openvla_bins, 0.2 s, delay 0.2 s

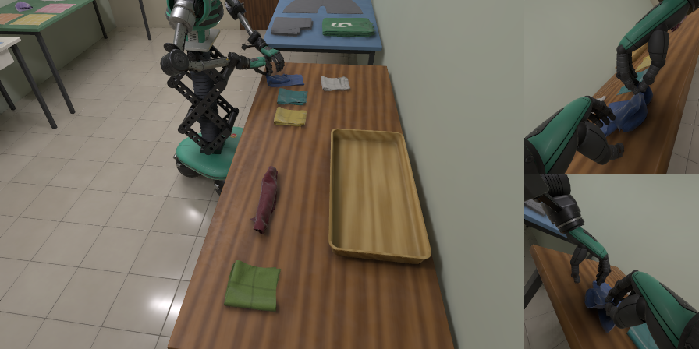R 20 -538 1875, 48 49 73, 76 -65 -6, 0, tips 15 44 121, 21 57 124, 4 57 124, -12 54 122, -28 55 109. L 70 -579 1957, 33 88 34, -59 -9 80, 44, tips 15 -17 124, 21 -77 125, 4 -77 125, -13 -77 122, -27 -79 110. Base. Camera 1680, -3 -75 -66

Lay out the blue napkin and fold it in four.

128 128 128 128 128 128 0 128 128 128 128 128 128 128 128 128 128 128 128 128 128 128 129 130 125 128 129 129 112 128 127 128 128 129 128 128 128 128 128 129 128 128 129 128 128 128 128
